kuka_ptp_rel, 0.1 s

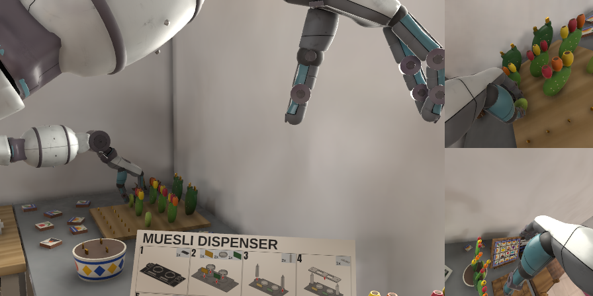R joints 71 69 -32 92 47 -91 42, 696 -652 560, 8 -6 -99, 80 -59 10, 119, tips 21 -14 152, 30 130 154, 6 130 155. L joints 23 47 0 70 52 -54 -12, 666 683 53, 0 1 -100, -100 -8 0, 10, tips 21 -43 154, 34 -72 155, 9 -73 155. Torso joints 558. Camera 363 -1115 629, 34 92 -21, 94 -35 1

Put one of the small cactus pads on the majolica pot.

L: GRIP(0.0)
L: SET_thumb({thumb_x -0.1, thumb_y -2.0, thumb_z -0.3})
L: SET_middle({middle_x 0.0, middle_y 1.8, middle_z -0.3})
